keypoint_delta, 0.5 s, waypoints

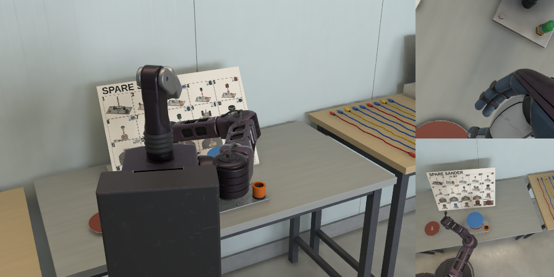R -220 819 1444, -77 64 -8, 63 77 10, 21, tips 13 23 104, 20 56 105, 6 56 106, -8 34 55, -18 33 50. Base. Camera 952, -1 42 91, 100 4 0

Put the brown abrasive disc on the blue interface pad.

R426561485520524473533522481t500500500i500500500m500500500r500500500l501500499
